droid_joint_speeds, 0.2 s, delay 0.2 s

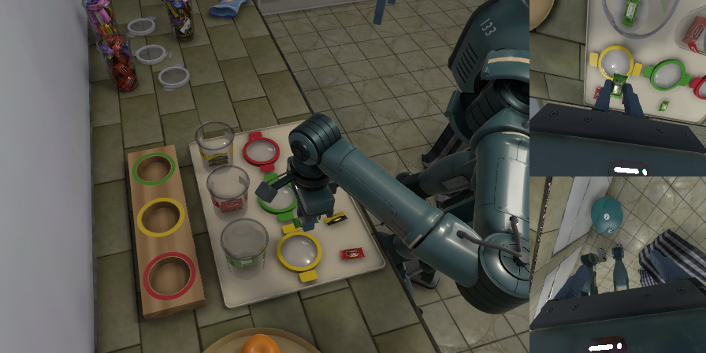R joints 109 52 -90 120 -73 97 -111, 371 -190 193, 0 0 -100, 0 -100 0, 110. L joints 106 103 -97 119 -89 100 -120, 291 473 118, -1 -1 -100, 70 -72 0, 22. Torso joints 375. Base. Camera 146 897 772, 31 -56 -77, -88 -48 0

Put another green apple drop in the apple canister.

[0.00, 0.00, 0.00, 0.00, 0.00, 0.00, 0.00, 0.00, -0.08, -0.43, 0.05, -0.90, -0.06, -0.03, -0.51, 0.87, 0.000, 0.000, 0.000, 0.00]
